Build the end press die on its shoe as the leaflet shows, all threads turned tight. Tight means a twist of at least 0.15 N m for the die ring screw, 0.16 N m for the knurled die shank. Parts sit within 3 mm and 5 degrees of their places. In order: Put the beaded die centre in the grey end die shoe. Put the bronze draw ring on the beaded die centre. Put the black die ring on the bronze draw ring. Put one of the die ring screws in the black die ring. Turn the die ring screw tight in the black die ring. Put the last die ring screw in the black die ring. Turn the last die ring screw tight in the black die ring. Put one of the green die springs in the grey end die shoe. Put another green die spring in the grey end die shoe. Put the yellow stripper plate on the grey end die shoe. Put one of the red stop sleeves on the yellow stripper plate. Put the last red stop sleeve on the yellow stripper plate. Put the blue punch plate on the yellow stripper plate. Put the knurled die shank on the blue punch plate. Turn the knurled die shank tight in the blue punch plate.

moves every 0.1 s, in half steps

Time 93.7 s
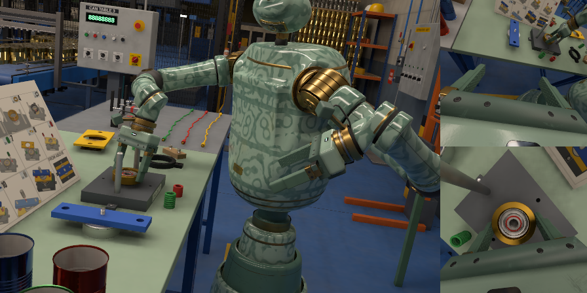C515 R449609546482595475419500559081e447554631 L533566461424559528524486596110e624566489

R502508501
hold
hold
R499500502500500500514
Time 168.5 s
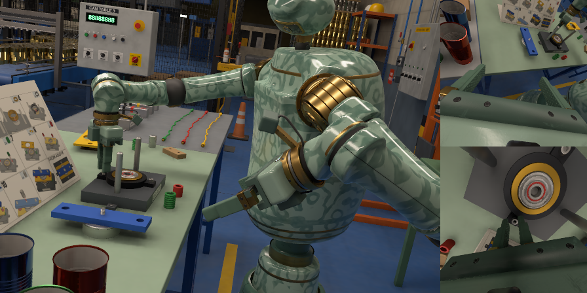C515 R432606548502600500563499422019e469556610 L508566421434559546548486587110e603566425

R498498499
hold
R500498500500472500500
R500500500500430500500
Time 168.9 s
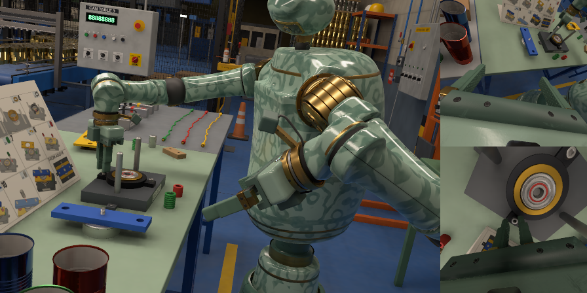C515 R432606548502600500574499432019e469555610 L508566421434559546548486587110e603566425

R502500501498402499500
R502498501498392499500
R500498500498392499500
R500498500498394499500
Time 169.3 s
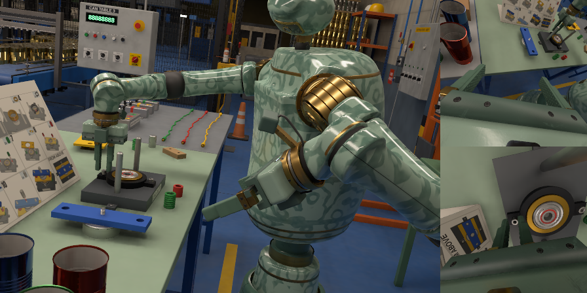C515 R432606548502600501600498495019e467550611 L508566421434559546548486587110e603566425

R500500500497394501500
R502498501497392501500
R502498501498392499500
R500498500498392499500
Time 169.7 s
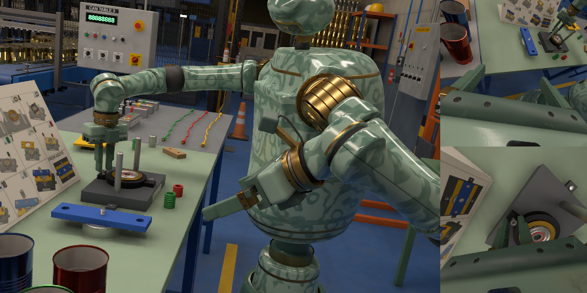C515 R433606548502600500566498575019e467545611 L508566421434559546548486587110e603566425

R500498500497392501500
R500500500497394501500
R500500500498394499500
R502498501500392500500
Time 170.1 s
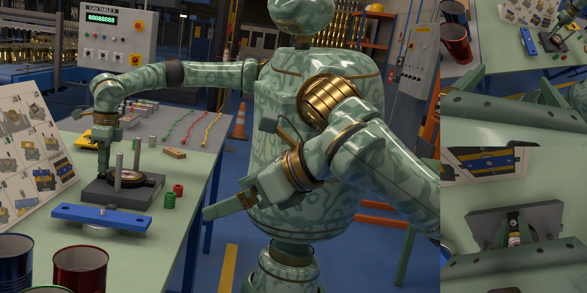C515 R432606548502600500502500600019e466541611 L508566421434559546548486587110e603566425

R502498501497392501500
R500498500498394499500e500490500
R500500500498394499500
R500500500498392499500
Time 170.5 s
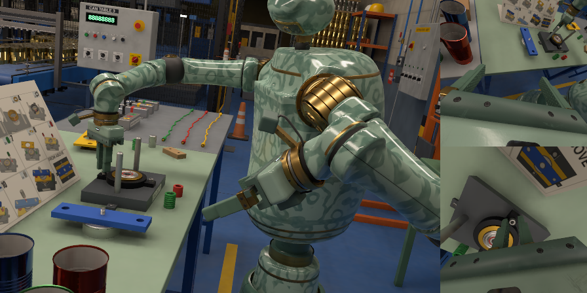C515 R432606548502600501423501564019e466538611 L508566421434559546548486587110e603566425

R500498500497392501500
R502498501497392501500
R502500501498392499500
R500498500498394499500
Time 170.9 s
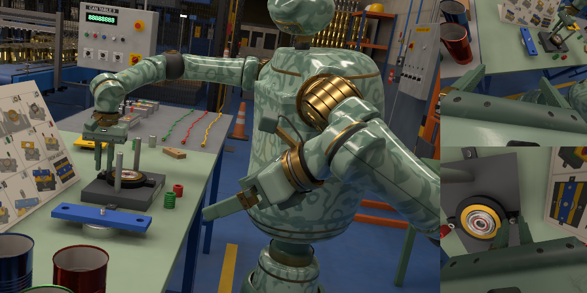C515 R432606548502600500401502489019e465535610 L508566421434559546548486587110e603566425

R500502500500420500500
R502506501500462500500
R500506500
R500502500
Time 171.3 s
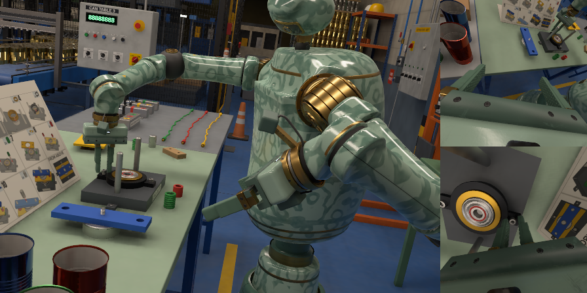C515 R432607548502600501407502463019e465534609 L508566421434559546548486587110e603566425

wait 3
R500502500
hold
R502502501
hold
hold
R502500501
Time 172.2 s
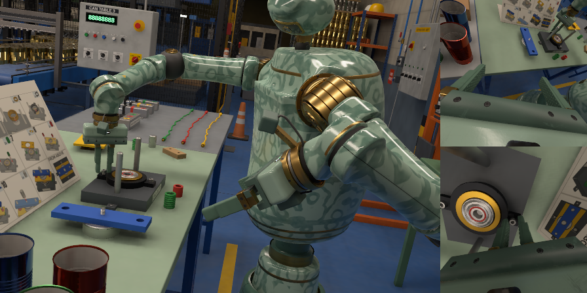C515 R432607548502600500407502464019e465534609 L508566421434559546548486587110e603566425

R502496501500492500500
R500496500500454500500
R500498500497414501500
R500498500497392501500
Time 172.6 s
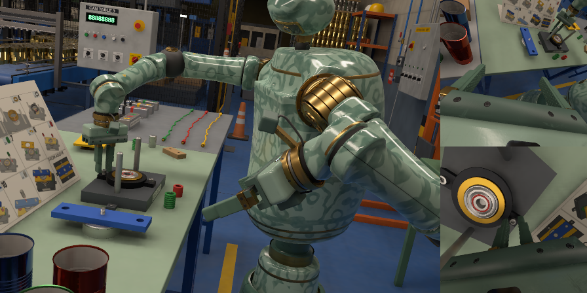C515 R432607548502600500424501435019e465533609 L508566421434559546548486587110e603566425

R502500501498396499500
R500498500500434500500
R500498500500476500500
hold
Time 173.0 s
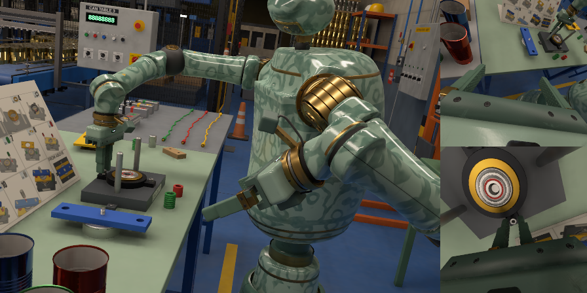C515 R432607548502600500464501407019e465531609 L508566421434559546548486587110e603566425

R502500501
R502500501500500500490
hold
hold
hold
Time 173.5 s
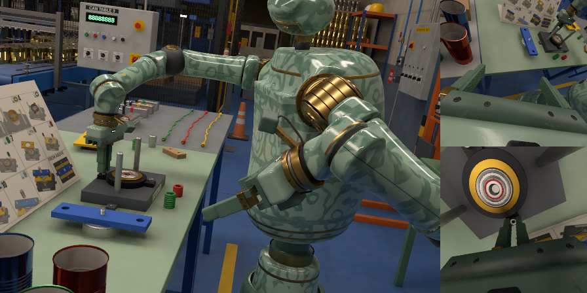C515 R433607548502600500464501407011e465531609 L508566421434559546548486587110e603566425

R500500500500508500500
R500500500500546500497
R500500500502586501500
R500500500502604501500
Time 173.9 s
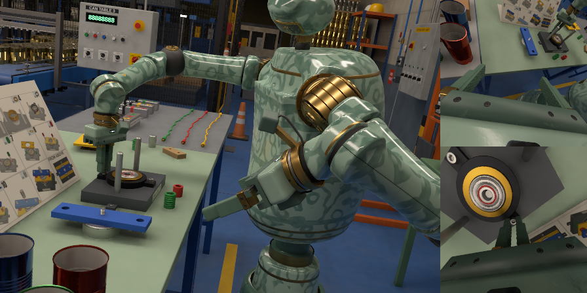C515 R433607548502600500436501423011e465532609 L508566421434559546548486587110e603566425

R500500500502608501500
R500500500500608500500e500520504
R500500500502608501500
R498500499502608501500
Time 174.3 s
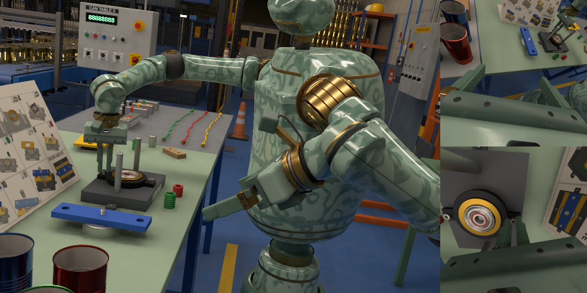C515 R433607548502600501400502493011e466535610 L508566421434559546548486587110e603566425

R498500499502608501500
R498500499502608501500
R497500498502608501500
R497500498501608503500
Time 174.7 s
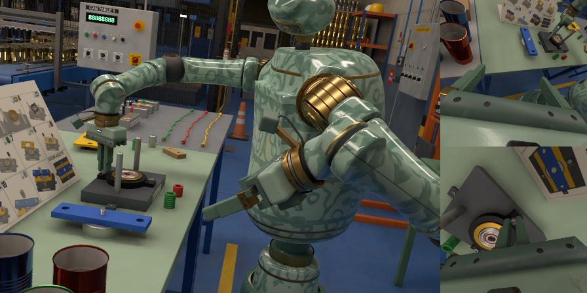C515 R433607548503600501425501567011e466538610 L508566421434559546548486587110e603566425

R497500498501608503500
R496500500501608503500
R496500500502608501500
R496500500502608501500
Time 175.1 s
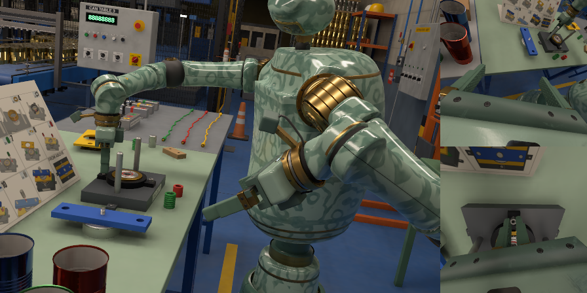C515 R433607548502600500496500600011e466541611 L508566421434559546548486587110e603566425

R496500500502610501500e503526502
R497500501501610503500
R497500501503608502500
R496500502503608502500
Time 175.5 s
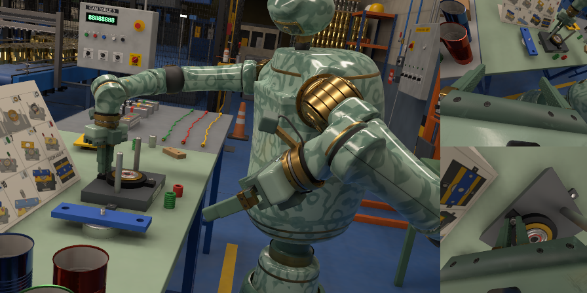C515 R433607547502600500569498572011e467546611 L508566421434559546548486587110e603566425

R498500503502608501500
R499500502502608501500
R499500502502608501500
R501500503502608501500
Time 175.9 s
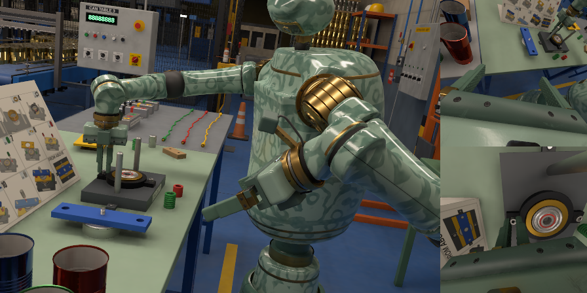C515 R433607547502600500599498510011e467551611 L508566421434559546548486587110e603566425

R501500503502608501500
R501500503503608499500
R503500502503602499500
R503500502502564501500
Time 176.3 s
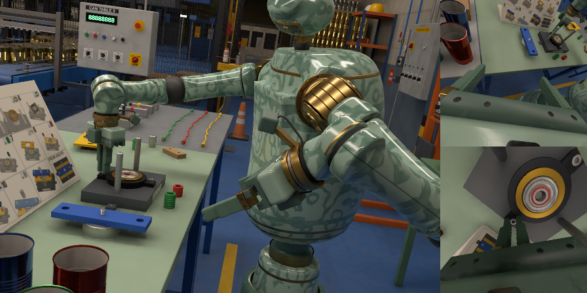C515 R433607547502600501570499429011e468555610 L508566421434559546548486587110e603566425

R503500502500524500500
hold
hold
R503500502501498498508
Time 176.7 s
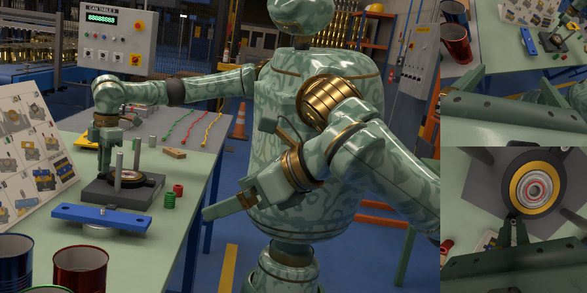C515 R433607547501600500562499422011e469556610 L508566421434559546548486587110e603566425

hold
R502500501500498500500
hold
R500500500500492500500
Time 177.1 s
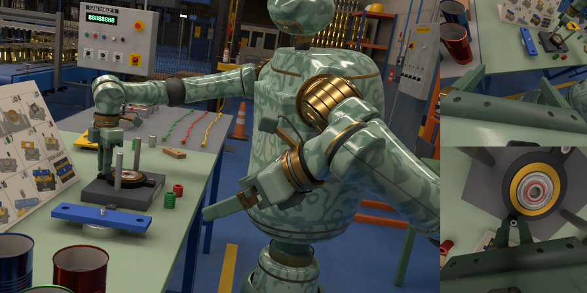C515 R433607548502600501563499422019e469556610 L508566421434559546548486587110e603566425

R500498500500454500500
R502498501498414499500
R502500501498396499500
R500500500498392499500
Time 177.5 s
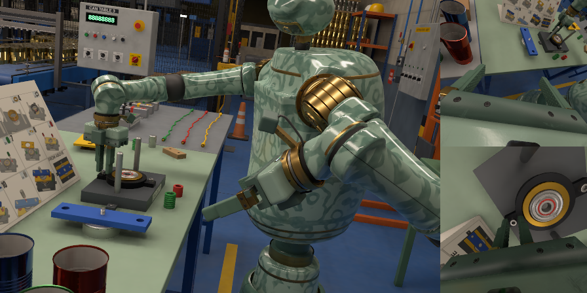C515 R433607548502600501596498473019e468552611 L508566421434559546548486587110e603566425

R500498500498392499500
R502498501497392501500
R502498501497392501500e498486503
R500500500498392499500
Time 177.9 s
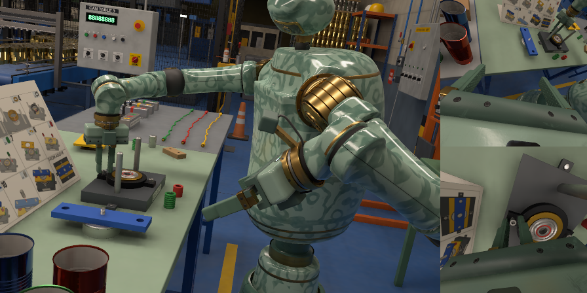C515 R433607548502600500586498551019e467548611 L508566421434559546548486587110e603566425

R500500500498392499500
R500498500498392499500
R500498500497392501500
R500498500497392501500
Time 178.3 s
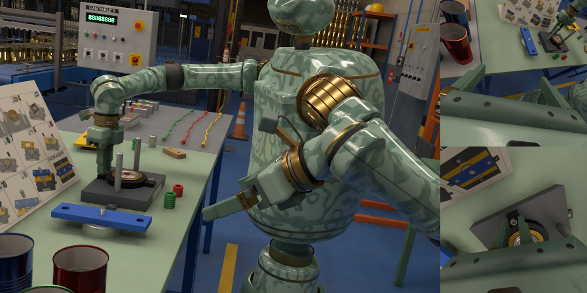C515 R433607547502600500522499597019e466544611 L508566421434559546548486587110e603566425

R502498501498392499500
R502500501498392499500
R500500500497392501500
R502500501497392501500
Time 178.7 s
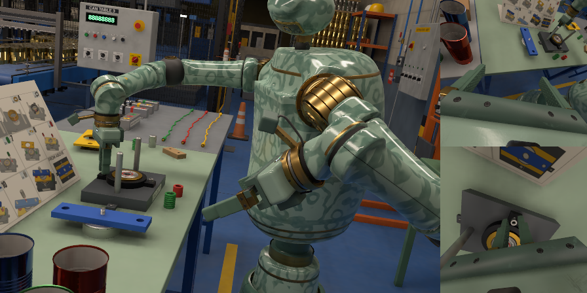C515 R433607548502600500445501584019e466540611 L508566421434559546548486587110e603566425

R502498501500394500500
R500498500500392500500
R500498500498392499500
R500500500498392499500
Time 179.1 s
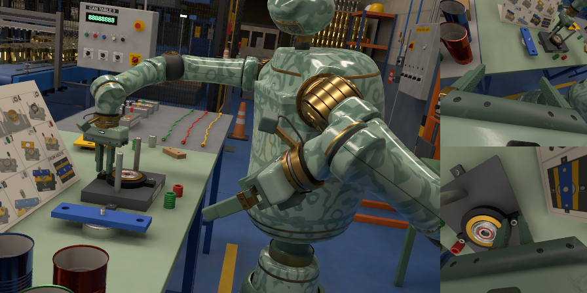C515 R433607548502600501402502519019e466536610 L508566421434559546548486587110e603566425

R500498500498392499500
R500498500498392499500
R502500501498392499500
R502500501498392499500
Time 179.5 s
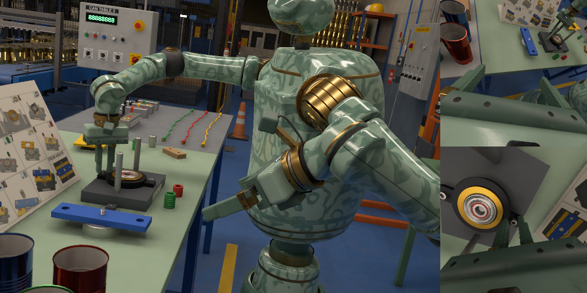C515 R433607548502600501418502442019e465533609 L508566421434559546548486587110e603566425

R502500501498392499500
R500498500498400499500
R500498500498436499500
hold
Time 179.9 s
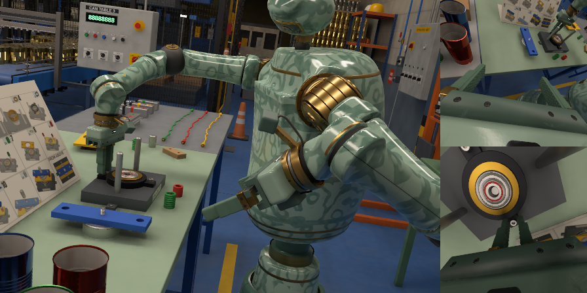C515 R433607548502600500464501407019e465531608 L508566421434559546548486587110e603566425

hold
hold
R502500501500500500490
hold
hold
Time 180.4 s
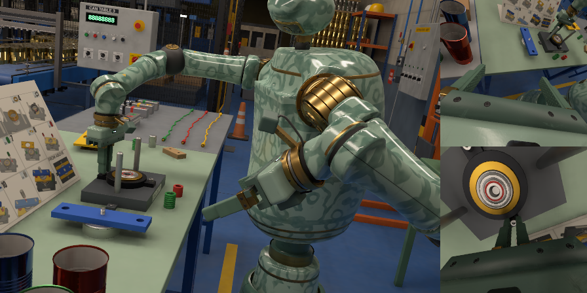C515 R433607548502600500464501407011e465531609 L508566421434559546548486587110e603566425

hold
R500500500500524500500e500510504
R500500500502568501497
R500500500502598501500
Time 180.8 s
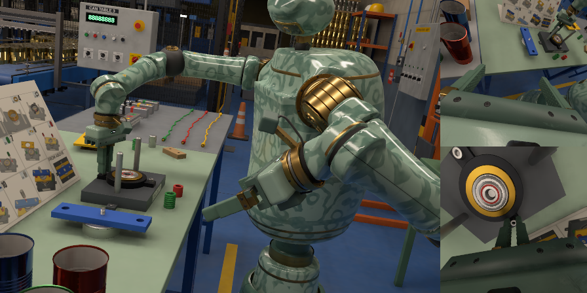C515 R433607548502600500452501412011e465532609 L508566421434559546548486587110e603566425

R500500500502608501500
R500500500502608501500
R501500503502608501500
R501500503502608501500
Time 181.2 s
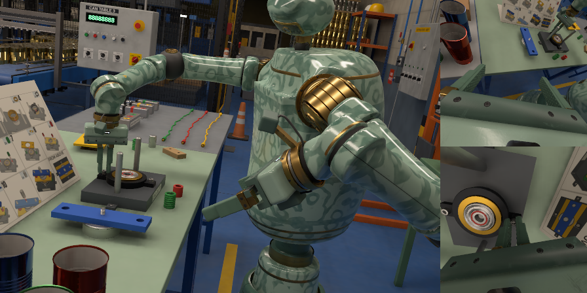C515 R433607548502600501402502482011e465534610 L508566421434559546548486587110e603566425

R502500501502608501500
R502500501500608500500
R502500501500608500500
R502500501503608499500
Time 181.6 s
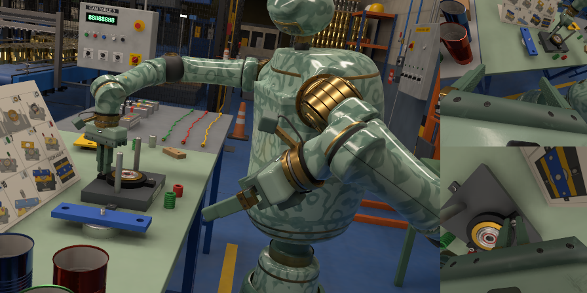C515 R433607548501600500419501559011e466537611 L508566421434559546548486587110e603566425

R502500501503608499500
R502500501502608501500e502522504
R502500501502608501500
R504500500501608498500
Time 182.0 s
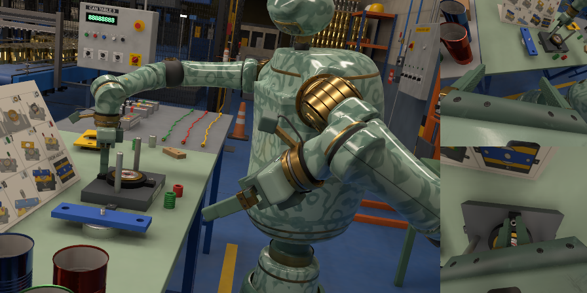C515 R433607548501600500486500599011e466541611 L508566421434559546548486587110e603566425

R503500499501608498500
R503500499503608499500
R503500499502608501500
R503500499502608501500
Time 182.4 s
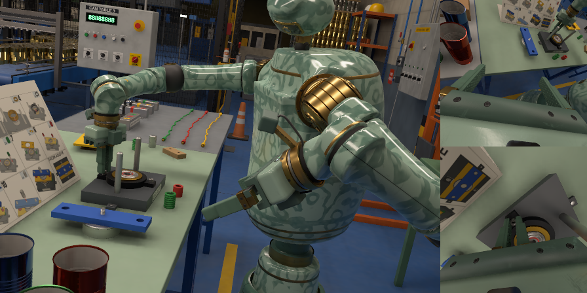C515 R433607548501600501562499578011e466545611 L508566421434559546548486587110e603566425

R503500499500608500500
R503500499500608500500
R503500499501608498500
R503500499503608499500
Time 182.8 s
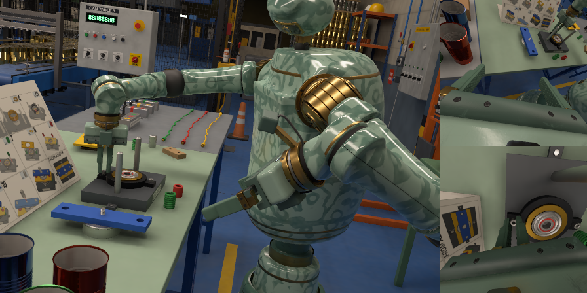C515 R433607548502600500600498510011e467549611 L508566421434559546548486587110e603566425

R501498498502608501500e506528494
R501500498500608500500
R501500498500608500500
R501500498502584501500
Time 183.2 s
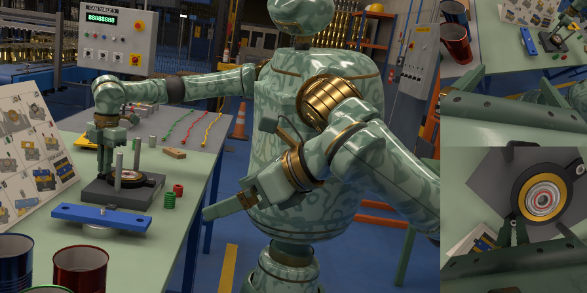C515 R433607548502600501576499435011e468555610 L508566421434559546548486587110e603566425

R501500498500542500500
hold
hold
R500500500500498500508
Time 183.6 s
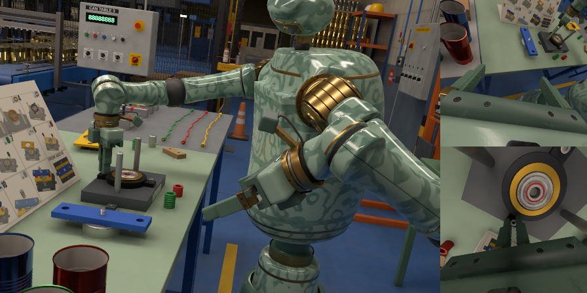C515 R433607548502600501562499422011e469556610 L508566421434559546548486587110e603566425

hold
hold
hold
R500500500500492500500
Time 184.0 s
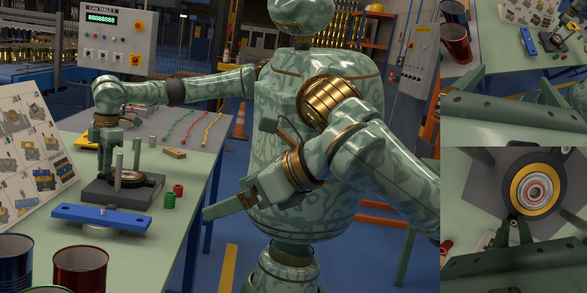C515 R433607548502600501563499423019e469556610 L508566421434559546548486587110e603566425

R500498500499456502500
R500498500497416501500
R502500501498396499500
R500498500498392499500
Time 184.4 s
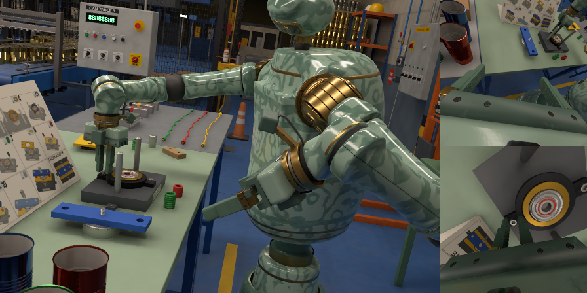C515 R433607548502600500596498473019e468553611 L508566421434559546548486587110e603566425

R500498500498392499500
R500500500498392499500
R502500501497392501500
R502498501497392501500
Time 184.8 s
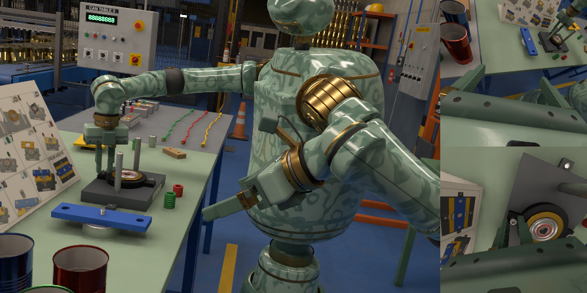C515 R433607547502600500586498551019e467548611 L508566421434559546548486587110e603566425

R501498503500392500500
R500498500500392500500
R501500498498392499500
R500498500497392501500
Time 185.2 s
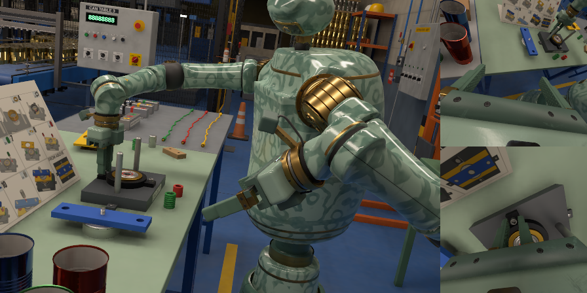C515 R433607548502600501532499595019e466543611 L508566421434559546548486587110e603566425

R500498500497392501500
R500498500498392499500
R502500501498392499500
R500498500498392499500
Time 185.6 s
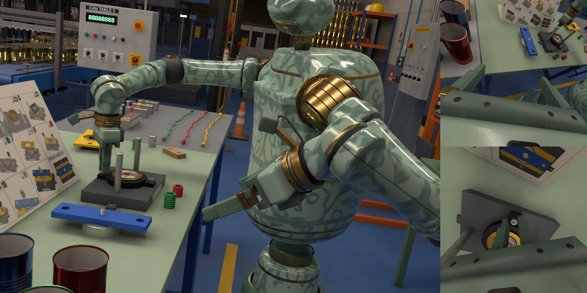C515 R433607548502600500446501584019e466539611 L508566421434559546548486587110e603566425

R500500500498392499500
R500500500498392499500
R502500501497392501500
R502498501497392501500e500492500
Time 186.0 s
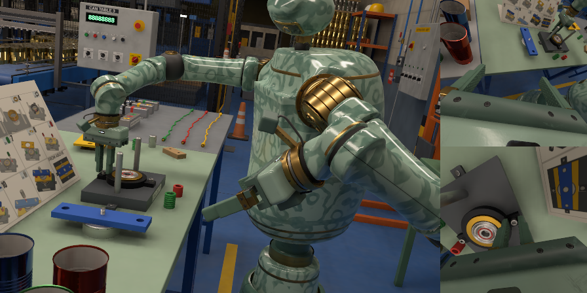C515 R433607548501600500402501519019e465535610 L508566421434559546548486587110e603566425

R501498503498392499500
R500500500498392499500
R500500500498392499500
R500498500499392502500
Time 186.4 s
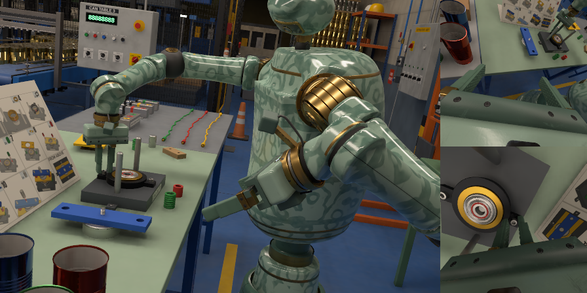C515 R433607548502600500418502442019e465533609 L508566421434559546548486587110e603566425

R502498501499392502500
R502498501498398499500
R500500500498436499500
R500500500
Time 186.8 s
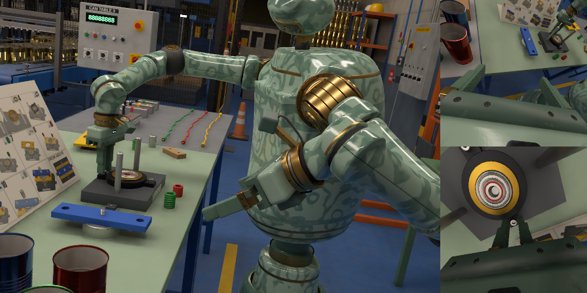C515 R433607548502600500464501407019e465531609 L508566421434559546548486587110e603566425

hold
hold
R500498500500500500490
hold
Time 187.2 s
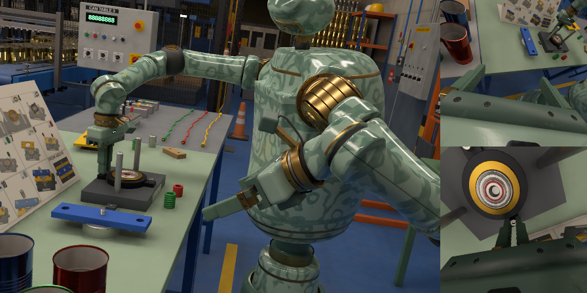C515 R433607548502600500464501407011e465531609 L508566421434559546548486587110e603566425

hold
hold
R500500500500508500497
R500500500502544501500
R500500500502584501500
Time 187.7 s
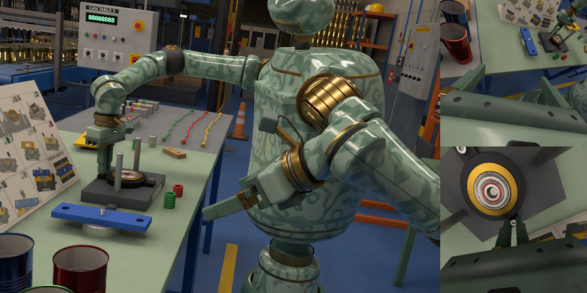C515 R433607548502600500458501409011e465531609 L508566421434559546548486587110e603566425

R500500500502604501500
R502500501500608500500
R502498501500608500500
R502498501503608499500
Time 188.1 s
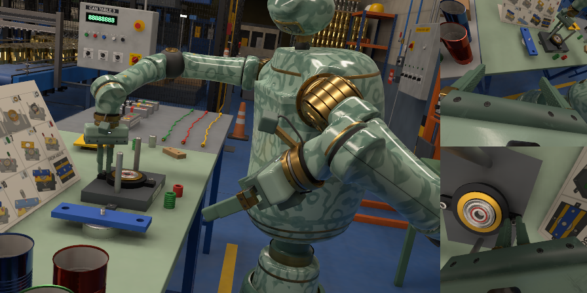C515 R433607548501600500404501472011e465534610 L508566421434559546548486587110e603566425

R502498501503608499500e501520503
R502498501502608501500
R502498501502608501500
R502498501502610501500
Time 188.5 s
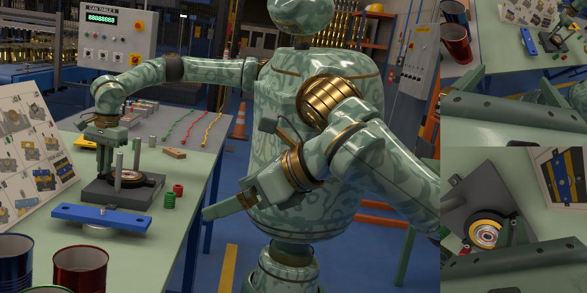C515 R433607548502600501413501550011e466537610 L508566421434559546548486587110e603566425

R502498501500610500500
R502498501500608500500
R502498501503608499500
R502498501503608499500
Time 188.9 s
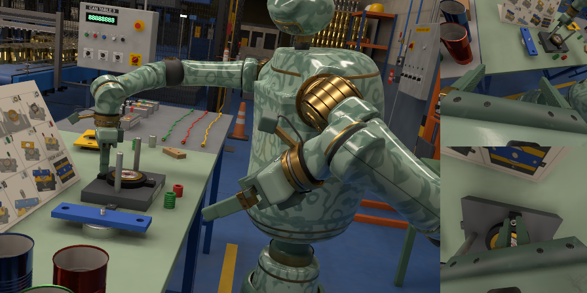C515 R433607548502600500467501594011e466541611 L508566421434559546548486587110e603566425

R503498499502608501500
R503498499502608501500
R503498499502608501500
R503498499502608501500
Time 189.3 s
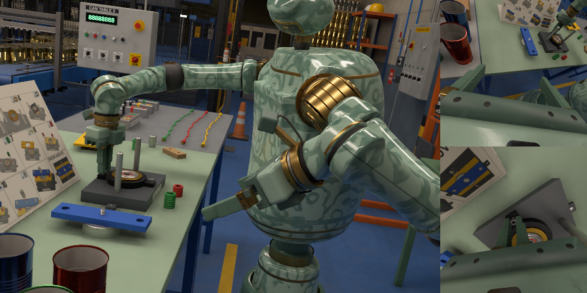C515 R433607548501600501554499584011e466544611 L508566421434559546548486587110e603566425

R503498499500608500500
R503498499500608500500
R503498499501608498500
R503498499501608498500
